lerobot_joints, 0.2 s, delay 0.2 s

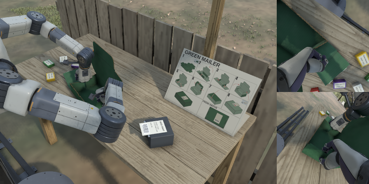R joints 59 40 -87 96 90 -43 -41, 470 -64 53, 0 4 -100, 7 100 4, 7, tips 16 39 121, 22 61 124, 7 61 123, -10 41 61, -21 40 55. L joints 74 30 -105 91 -113 88 144, 487 233 65, 13 84 -52, 19 49 85, 0, tips 35 -65 102, 21 -42 63, 6 -40 63, -10 -37 59, -21 -38 54. Torso joints 768. Base. Camera 28 -958 956, 46 61 -64, 80 -61 -1
{"right_j1.pos": 59.2, "right_j2.pos": 40.2, "right_j3.pos": -87.3, "right_j4.pos": 96.2, "right_j5.pos": 89.9, "right_j6.pos": -42.8, "right_j7.pos": -41.3, "right_grip.pos": 7, "right_thumb_x.pos": 15.6, "right_thumb_y.pos": 38.9, "right_thumb_z.pos": 121.1, "right_index_x.pos": 22.5, "right_index_y.pos": 61.0, "right_index_z.pos": 124.0, "right_middle_x.pos": 6.8, "right_middle_y.pos": 61.2, "right_middle_z.pos": 122.9, "right_ring_x.pos": -10.2, "right_ring_y.pos": 40.8, "right_ring_z.pos": 60.9, "right_little_x.pos": -21.2, "right_little_y.pos": 40.1, "right_little_z.pos": 55.2, "left_j1.pos": 74.1, "left_j2.pos": 30.0, "left_j3.pos": -105.4, "left_j4.pos": 90.8, "left_j5.pos": -113.2, "left_j6.pos": 88.0, "left_j7.pos": 144.1, "left_grip.pos": 0, "left_thumb_x.pos": 34.7, "left_thumb_y.pos": -64.7, "left_thumb_z.pos": 101.8, "left_index_x.pos": 20.6, "left_index_y.pos": -41.9, "left_index_z.pos": 63.5, "left_middle_x.pos": 6.0, "left_middle_y.pos": -40.3, "left_middle_z.pos": 63.5, "left_ring_x.pos": -10.1, "left_ring_y.pos": -37.4, "left_ring_z.pos": 58.8, "left_little_x.pos": -21.3, "left_little_y.pos": -37.8, "left_little_z.pos": 54.3, "t1.pos": 767.8, "forward.pos": 0.0, "left.pos": 0.0, "turn_left.pos": 0.0}

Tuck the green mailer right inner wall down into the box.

{"right_j1.pos": 51.4, "right_j2.pos": 42.8, "right_j3.pos": -79.7, "right_j4.pos": 93.2, "right_j5.pos": 105.0, "right_j6.pos": -39.5, "right_j7.pos": -60.3, "right_grip.pos": 0, "right_thumb_x.pos": 20.4, "right_thumb_y.pos": 69.7, "right_thumb_z.pos": 104.8, "right_index_x.pos": 20.6, "right_index_y.pos": 40.2, "right_index_z.pos": 115.1, "right_middle_x.pos": 4.8, "right_middle_y.pos": 43.2, "right_middle_z.pos": 113.9, "right_ring_x.pos": -10.2, "right_ring_y.pos": 41.7, "right_ring_z.pos": 57.0, "right_little_x.pos": -21.2, "right_little_y.pos": 40.1, "right_little_z.pos": 53.2, "left_j1.pos": 73.3, "left_j2.pos": 27.9, "left_j3.pos": -106.6, "left_j4.pos": 87.1, "left_j5.pos": -112.6, "left_j6.pos": 89.4, "left_j7.pos": 143.0, "left_grip.pos": 0, "left_thumb_x.pos": 34.5, "left_thumb_y.pos": -65.2, "left_thumb_z.pos": 101.4, "left_index_x.pos": 21.0, "left_index_y.pos": -42.0, "left_index_z.pos": 63.5, "left_middle_x.pos": 6.0, "left_middle_y.pos": -40.3, "left_middle_z.pos": 63.4, "left_ring_x.pos": -10.8, "left_ring_y.pos": -37.8, "left_ring_z.pos": 59.6, "left_little_x.pos": -22.4, "left_little_y.pos": -39.3, "left_little_z.pos": 57.5, "t1.pos": 767.0, "forward.pos": 0.0, "left.pos": 0.1, "turn_left.pos": 0.0}
